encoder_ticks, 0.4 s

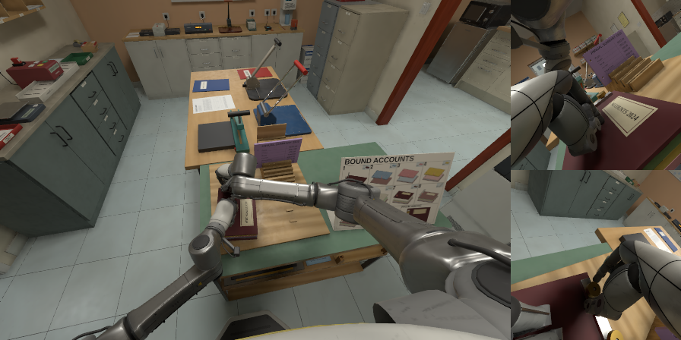R joints 45 24 -66 92 26 -58 43, 641 20 940, 0 0 -100, 83 56 0, 19, tips 15 26 134, 16 75 135, 7 47 80, -11 43 71. L joints 8 22 -56 98 -49 -35 74, 535 -5 930, 53 -24 -81, -74 33 -58, 0, tips 22 -48 87, 19 -47 133, 7 -47 80, -11 -43 71. Torso joints 907. Base. Head -10 48. Camera 130 -13 1604, 66 -12 -74, -17 -98 0
2556,2323,1301,3089,2341,1387,2535,19,15,26,134,16,75,135,7,47,80,-11,43,71,2140,2297,1407,3168,1495,1652,2894,0,22,-48,87,19,-47,133,7,-47,80,-11,-43,71,907,0,0,2048,1935,2594

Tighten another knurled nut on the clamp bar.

2708,2387,1190,3018,2844,1582,1956,20,15,26,134,16,77,135,7,47,80,-11,43,71,2142,2294,1408,3153,1495,1656,2897,0,23,-47,87,21,-39,129,7,-47,80,-11,-43,71,906,0,0,2048,1933,2593
